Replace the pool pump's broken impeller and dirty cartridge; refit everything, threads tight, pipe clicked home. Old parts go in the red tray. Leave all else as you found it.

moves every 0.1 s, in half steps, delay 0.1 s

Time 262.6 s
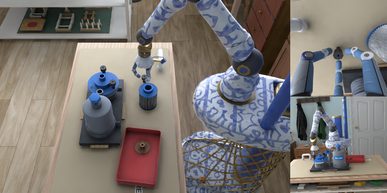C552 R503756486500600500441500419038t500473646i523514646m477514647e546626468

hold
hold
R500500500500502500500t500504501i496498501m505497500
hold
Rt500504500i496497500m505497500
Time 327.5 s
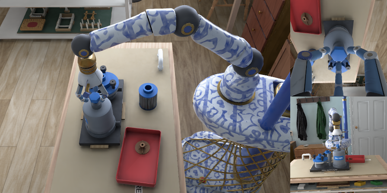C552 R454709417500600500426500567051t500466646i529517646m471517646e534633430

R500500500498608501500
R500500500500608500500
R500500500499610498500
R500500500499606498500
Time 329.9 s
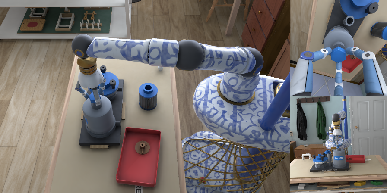C552 R454710417500600500600500491042t500471647i524515647m474515647e535643404

R500500500500416500500t500512496i487491494m518490493
R500500500501400502500t500520492i479486488m526486487
R500500500501394502500t500521491i477485487m527485486
R500498500500392500500m525485486e499492511
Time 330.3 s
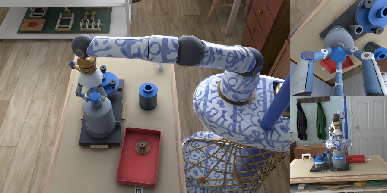C552 R454710417500600500587500549039t500471646i523514646m476514646e535641407

R500498500500390500500
R500498500501390502500
R500498500501390502500
R500498500500390500500
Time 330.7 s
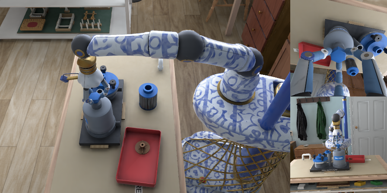C552 R454710417500600500524500597038t500472646i523514646m477515646e535639410

R500498500500392500500m523483487
R502498499501392502500e502492512
R502498499501392502500
R502498499500390500500
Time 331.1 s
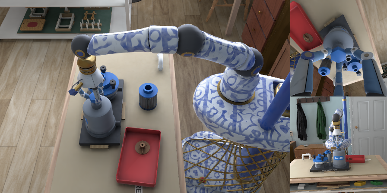C552 R454710417500600500444500583038t500472646i523514646m477514646e535637413

R503498501500392500500
R503498501500392500500
R503498501500390500500
R503496501500392500500
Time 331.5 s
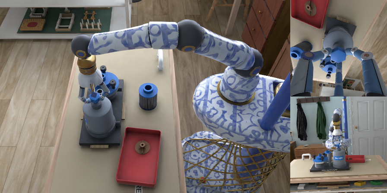C552 R454710417500600500401500513038t500472646i523514646m477514646e535635417

R503496501500390500500e500494513
R501498502500392500500
R501498502501390502500
R501496502498392501500
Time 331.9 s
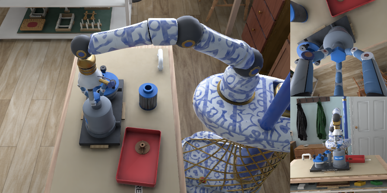C552 R454710416501600500424501435038t500472646i522514646m477514646e535634421

R501496502500392500500i478484487m523482487
R501496502501392502500
R501496502500392500500
R499496503500392500500
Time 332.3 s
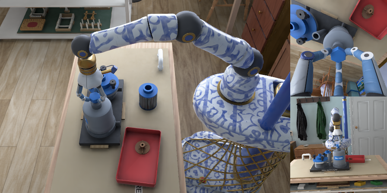C552 R454710416500600500496500400038t500472646i523514646m477514646e535633425

R499496503500392500500e500500513
R499496503500390500500
R498496501500390500500
R498496501499394503500
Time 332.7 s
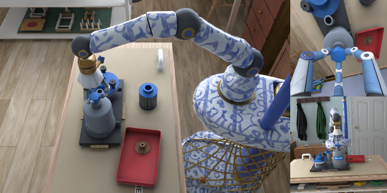C552 R454710417501600500579500438038t500472646i523514646m477514646e533633430

R498496501499412503500
R498496501500426500500
R500498500500434500500
R500500500500442500500e490512547
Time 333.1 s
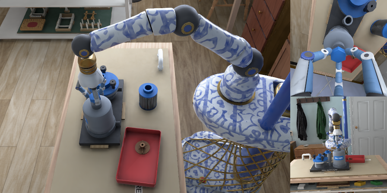C552 R454709417501600500600499492038t500472646i523514646m477514646e533633433

R502500499502452499500m522481486e480528580
R500502500500458500500e474544588
R500498500498464501500e475552578
R498494501498480501500e485536543
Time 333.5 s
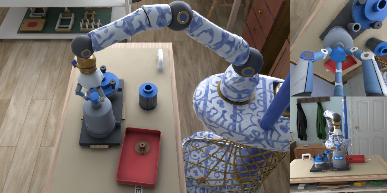C552 R454709417500600501595499531038t500471646i522513646m477513646e529639447

R497492499
R499492498
hold
Ri480484488m524483486
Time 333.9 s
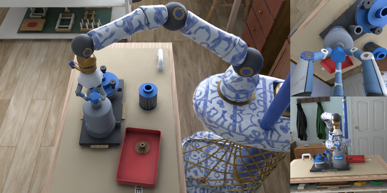C552 R454709417500600500592500540038t500471646i521514646m476513646e528643452

hold
Rt500514495i487489493m516488492
R499496498500502500500t500503499i497497499m504497499
R499498498t500499500i501500500m499500500
R499498498500502500500t500499500i501501500m499500500
Rt500498500i501501500m499500500
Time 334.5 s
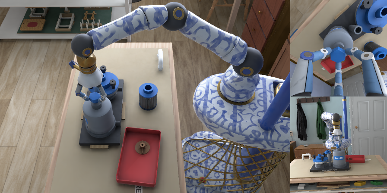C552 R454709417500600500592500539042t500470646i523515646m474514647e527643452

Rt500498500i502501500m499500500
R500498500500510500500t500496499i503501499m497501499
R500498500500538500500t500499500
R502500499500566500500
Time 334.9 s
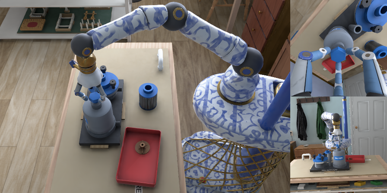C552 R454709417500600500595500532047t500467646i525516646m472515647e528643452

R502500499500592500500t500500501i503501500m498501500e502492493
R500498500500608500500i503501501m499501500
R500498500500612500500t500499500
R500500500500616500500i502500501
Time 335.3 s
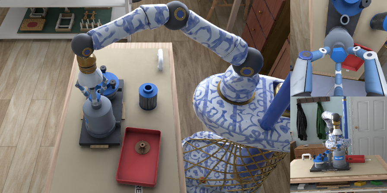C552 R454709417500600500592500462051t500467647i528517646m470516646e528641450

R500500500500616500500m500501500
R500498500500614500500
R500498500499614498500
R500500500499616498500e503496489
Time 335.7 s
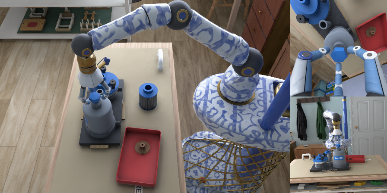C552 R454709417500600500530500404052t500466646i529517647m470517646e530638446

R501500502500616500500
R501500502500614500500
R502498499500612500500
R500500500500616500500
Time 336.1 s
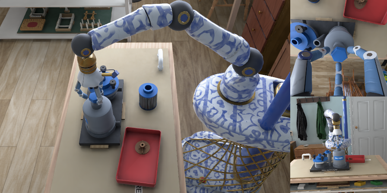C552 R454709417500600500445500416052t500466646i529517647m470517646e531636443

R500500500500616500500
R500498500500614500500
R500498500500614500500
R500500500498614501500
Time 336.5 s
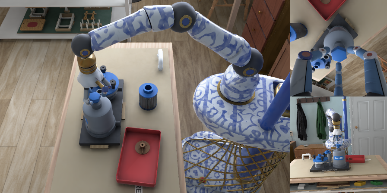C552 R454709417500600500401500489052t500466646i529517647m470517646e532635439

R500500500498614501500
R501500502500614500500
R500498500500614500500e503498489
R500498500500608500500
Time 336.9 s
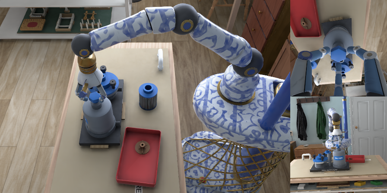C552 R454709417500600500428500569052t500466646i529517647m470517646e533633435

R501500502500594500500
R502500499500572500500
R502500499500538500500
hold
